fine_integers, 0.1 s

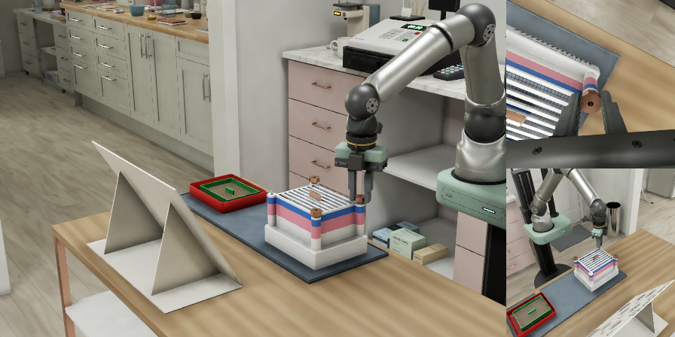R 585 97 152, -1 0 -100, -51 86 1, 24. Base. Camera 1654 1273 771, -52 -79 -33, -83 56 -2
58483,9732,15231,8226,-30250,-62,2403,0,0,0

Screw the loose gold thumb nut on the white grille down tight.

58489,9726,15242,11469,-29171,-50,3903,0,13,0
